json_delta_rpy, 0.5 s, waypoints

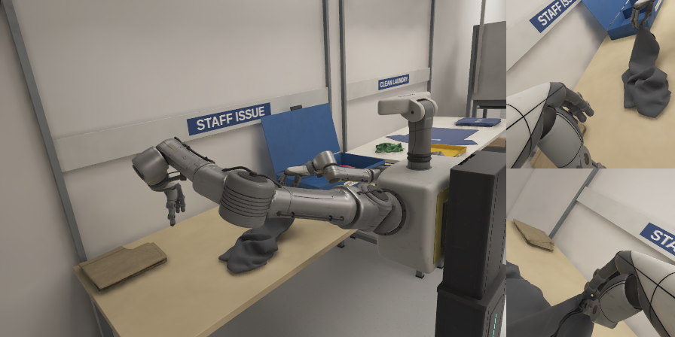R 660 -30 996, 37 27 -89, 73 51 46, 0, tips 18 49 132, 25 62 135, 7 61 135, -12 56 131. L 567 559 1129, 1 -1 -100, -76 65 -2, 77, tips 11 -4 134, 24 -98 136, 6 -96 135, -11 -97 132. Base. Camera -348 971 1549, 74 -60 -29, -65 -75 -11

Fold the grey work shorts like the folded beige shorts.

{"right": {"position": {"x": -1.8, "y": -42.5, "z": -43.2}, "rotation": {"roll": -1.6, "pitch": 1.8, "yaw": 0.0}, "thumb": {"thumb_x": 2.0, "thumb_y": 18.9, "thumb_z": -9.0}, "index": {"index_x": -3.1, "index_y": -15.8, "index_z": -6.9}, "middle": {"middle_x": -0.8, "middle_y": -7.7, "middle_z": -3.6}, "ring": {"ring_x": 0.0, "ring_y": -0.1, "ring_z": 0.0}}, "left": {"position": {"x": -0.5, "y": -10.3, "z": -5.7}, "rotation": {"roll": 0.7, "pitch": 0.7, "yaw": 0.9}, "grip": 0.59, "thumb": {"thumb_x": 1.5, "thumb_y": -7.3, "thumb_z": -0.1}, "index": {"index_x": 0.0, "index_y": 9.4, "index_z": -0.1}, "middle": {"middle_x": 0.0, "middle_y": 6.6, "middle_z": 0.0}, "ring": {"ring_x": 0.0, "ring_y": 7.6, "ring_z": 0.0}}, "base": {"forward": 0.0, "left": 0.1, "turn_left": 0.0}}
